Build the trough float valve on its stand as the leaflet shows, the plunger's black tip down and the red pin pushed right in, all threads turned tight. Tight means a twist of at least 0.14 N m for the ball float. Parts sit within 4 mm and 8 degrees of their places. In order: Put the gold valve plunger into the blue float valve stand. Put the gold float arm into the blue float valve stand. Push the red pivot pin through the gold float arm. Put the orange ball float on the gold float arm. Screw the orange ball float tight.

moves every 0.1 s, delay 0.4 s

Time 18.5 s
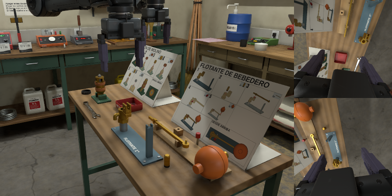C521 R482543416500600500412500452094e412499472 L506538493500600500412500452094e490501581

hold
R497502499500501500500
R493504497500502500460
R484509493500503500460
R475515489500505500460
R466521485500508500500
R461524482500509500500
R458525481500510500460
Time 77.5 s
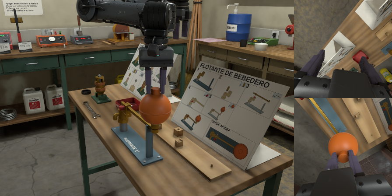C521 R505564423500600500600500506036e451505480 L540541559500600500449500414094e481503626

R500500500500477500500
R500500500500455500500
R499501500500447500500
R500500500500447499500
R500500500500447499500
R500500500500447500500
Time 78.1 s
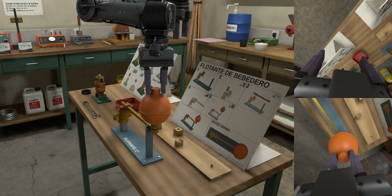C521 R505563423500600500598500520035e451505481 L540540559500600500449500414094e481503626

R500500500500447500500
R500500500500447499500
R500500500500447499500
R500500501500447499500
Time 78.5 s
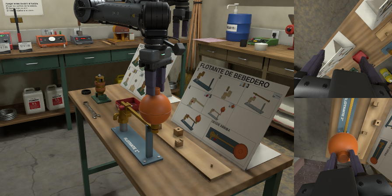C521 R505564423500600500553500585035e447506485 L540540559500600500449500414094e481503626

R500500500500447499500
R500500500500447500500
R500500500500448500500
R500500500500448500500
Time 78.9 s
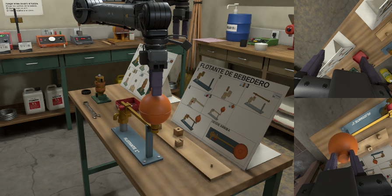C521 R505564423500600500475500597035e445507488 L540540559500600500449500414094e481503626

R500500500500447499500
R500500500501447499500
R501500500500447500500
R501500500500447500500
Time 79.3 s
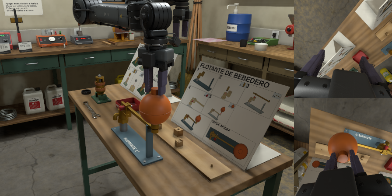C521 R505564423500600500418500557035e445507490 L540541559500600500449500414094e481503626

R500500500500448500500
R500500500500448499500
R500500500500447499500
R500500500500447500500e510498493
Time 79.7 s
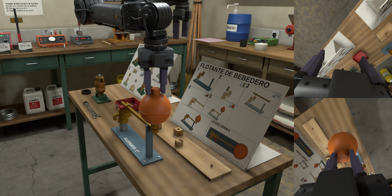C521 R505564423500600501405500469035e446507491 L540540559500600500449500414094e481503626

R500499500500447500500
R499499499500447500500
R500500500500448500500
R500500500500448500500
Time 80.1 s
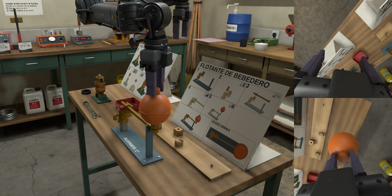C521 R505564423500600501456501410035e448507490 L540541559500600500449500414094e481503626

R500500500501447500500
R500500500501450500500e504498496
R500500500500470500500
R500501501500490500500
